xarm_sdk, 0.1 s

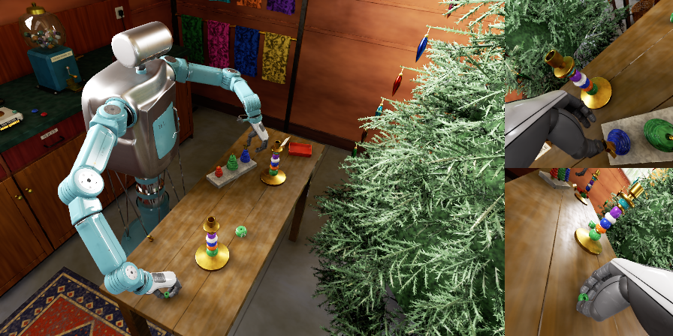R 376 -605 15, 0 0 -100, 76 65 0, 11, tips 16 33 124, 23 59 125, 6 59 125. L 508 131 122, -34 6 -94, -93 14 35, 32, tips 13 -22 125, 24 -68 125, 7 -68 125. Base. Camera 704 -1074 1010, -12 76 -64, 98 21 6
right.set_servo_cartesian([376.2, -605.1, 14.6, -179.8, 0.0, 130.6])
right.set_gripper_position(101)
right.move_thumb(15.7, 32.8, 124.2)
right.move_index(23.4, 59.1, 125.3)
right.move_middle(5.7, 59.3, 124.8)
left.set_servo_cartesian([508.4, 131.2, 121.6, 159.7, 0.5, -98.5])
left.set_gripper_position(281)
left.move_thumb(12.9, -21.5, 124.7)
left.move_index(24.1, -68.3, 125.0)
left.move_middle(6.5, -68.2, 125.2)
base.move(0.0, 0.0, 0.0)

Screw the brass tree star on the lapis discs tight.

right.set_servo_cartesian([375.9, -605.1, 13.3, -179.8, 0.0, 130.7])
right.set_gripper_position(0)
right.move_thumb(17.2, 41.6, 121.9)
right.move_index(22.6, 54.7, 124.0)
right.move_middle(5.6, 54.9, 123.0)
left.set_servo_cartesian([504.4, 115.0, 121.5, 159.8, 0.4, -98.5])
left.set_gripper_position(242)
left.move_thumb(14.4, -26.5, 123.7)
left.move_index(24.1, -68.4, 125.0)
left.move_middle(6.5, -68.3, 125.2)
base.move(0.0, -0.1, 0.0)
